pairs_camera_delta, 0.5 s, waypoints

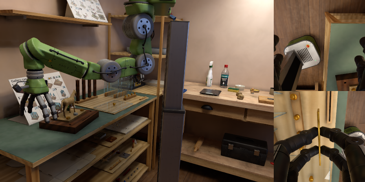R 10 -76 1954, -4 97 24, 88 15 -46, 0, tips 18 -7 146, 18 7 146, -18 7 146, -18 -7 146. L -391 95 881, -4 97 23, -88 -14 46, 126, tips 18 74 147, 18 -74 147, -18 -74 147, -18 74 147. Base. Camera 1356, 4 -97 -23

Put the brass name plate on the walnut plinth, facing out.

R: position x=-159 y=-28 z=-119 rotation rx=-0.4 ry=-1.8 rz=-0.7 thumb thumb_x=+0 thumb_y=+13 thumb_z=-6 index index_x=+0 index_y=-20 index_z=-10 middle middle_x=+0 middle_y=-18 middle_z=-10 ring ring_x=+0 ring_y=+18 ring_z=-10 | L: position x=+0 y=+0 z=+0 rotation rx=+0.2 ry=+0.0 rz=+0.0 | base forward=+0 left=+0 turn_left=+0.0
